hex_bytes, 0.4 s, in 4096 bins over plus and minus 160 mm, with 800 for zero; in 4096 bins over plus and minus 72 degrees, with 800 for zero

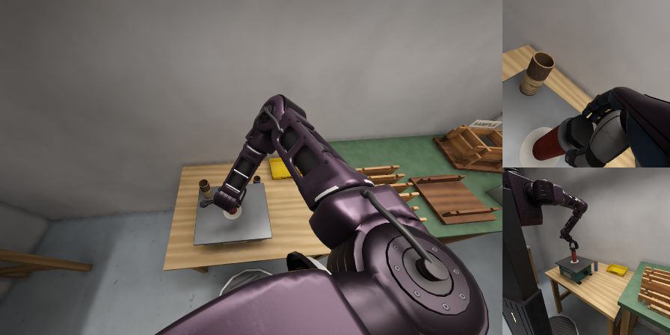R -89 619 314, 0 100 0, -4 0 100, 50, tips 13 8 104, 18 71 106, 3 70 105, -11 71 103, -23 73 92. Base. Head -25 53. Camera 928, 0 80 60, 100 0 0

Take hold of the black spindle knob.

8097F98018008008006DD8018288018007B58008007C18008007C08007FF7B7800800800800800800
